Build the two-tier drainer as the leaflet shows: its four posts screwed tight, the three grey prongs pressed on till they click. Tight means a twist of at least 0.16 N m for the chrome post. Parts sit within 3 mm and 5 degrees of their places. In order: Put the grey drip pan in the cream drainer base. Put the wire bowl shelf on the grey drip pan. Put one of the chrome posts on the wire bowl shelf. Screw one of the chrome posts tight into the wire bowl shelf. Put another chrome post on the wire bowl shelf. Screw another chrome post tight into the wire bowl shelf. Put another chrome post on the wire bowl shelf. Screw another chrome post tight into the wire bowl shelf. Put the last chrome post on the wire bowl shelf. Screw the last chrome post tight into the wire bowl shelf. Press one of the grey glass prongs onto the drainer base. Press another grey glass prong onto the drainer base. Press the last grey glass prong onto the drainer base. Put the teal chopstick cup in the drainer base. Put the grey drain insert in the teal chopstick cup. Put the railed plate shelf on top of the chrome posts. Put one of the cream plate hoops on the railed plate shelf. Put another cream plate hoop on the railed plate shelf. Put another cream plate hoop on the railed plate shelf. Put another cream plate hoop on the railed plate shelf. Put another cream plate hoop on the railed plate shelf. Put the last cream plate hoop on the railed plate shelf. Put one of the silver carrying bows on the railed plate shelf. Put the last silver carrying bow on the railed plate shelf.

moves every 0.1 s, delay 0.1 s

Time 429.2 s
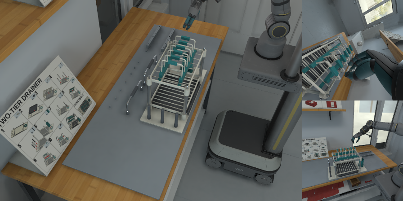C548 R538697538467594506463493407018t513524605i520555606m505554605e637659574

hold
Rt500499500i500501500
Rt500492501i499510502m500494495
Rt500480501i497522501m499484481
Rt500472500i494528499m500485468
Rt500474498i495523497m500491468
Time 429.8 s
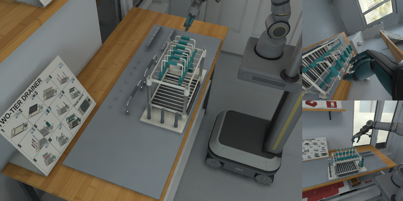C548 R538697538467594506463493407032t513511606i519570607m505542592e637659574

Rt500483497i498513497m500498479
Ri497505498m501499492
Ri498502499m501500495
hold
